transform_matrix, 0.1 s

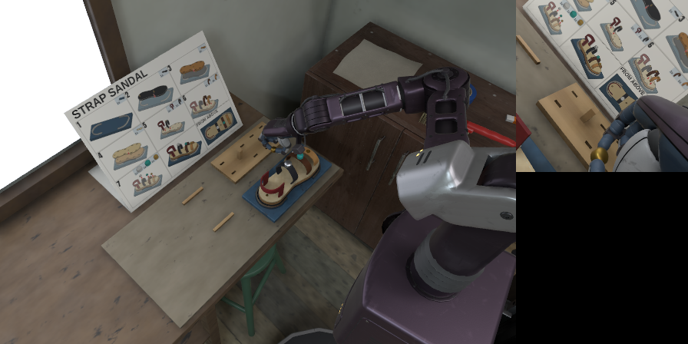R 454 -323 102, 0 0 -100, 100 6 0, 5, tips 14 26 91, 15 49 92, 6 38 53, -9 35 48, -18 35 43. Base. Camera 137 290 960, 30 -50 -81, -84 -54 3
matrix: -0.056 0.998 0.003 0.454 0.998 0.056 -0.002 -0.323 -0.002 0.003 -1.000 0.102; gripper: 0.005; thumb: 0.014 0.026 0.091; index: 0.015 0.049 0.092; middle: 0.006 0.038 0.053; ring: -0.009 0.035 0.048; little: -0.018 0.035 0.043
base: 0.000 0.000 0.000

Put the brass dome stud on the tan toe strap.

matrix: 0.049 0.999 -0.006 0.414 0.999 -0.049 -0.001 -0.362 -0.001 -0.006 -1.000 0.109; gripper: 0.000; thumb: 0.014 0.031 0.089; index: 0.016 0.043 0.089; ring: -0.009 0.035 0.047
